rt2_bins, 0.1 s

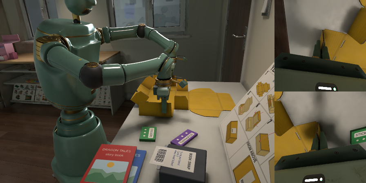R 610 -200 39, 0 0 -100, 1 -100 0, 2. L 605 206 39, -2 -1 -100, 0 -100 1, 2. Base. Camera 700 -969 440, -25 90 -37, 97 24 -6

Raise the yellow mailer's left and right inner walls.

0 128 128 128 128 128 128 255 128 128 128 128 128 128 255 128 128 128
